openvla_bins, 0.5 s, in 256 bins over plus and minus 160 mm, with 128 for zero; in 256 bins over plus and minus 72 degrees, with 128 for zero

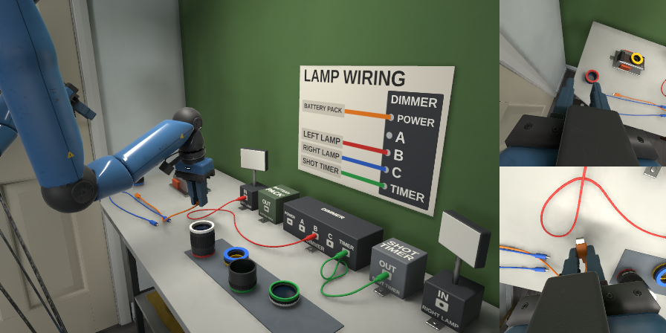R -139 93 972, 7 91 40, 87 13 -47, 16. L -563 -182 1233, 54 52 66, 68 20 -71, 30. Base. Camera 448, -2 -96 -29

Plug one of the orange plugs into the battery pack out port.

216 143 132 129 165 139 22 128 128 128 128 128 128 82 128 128 128
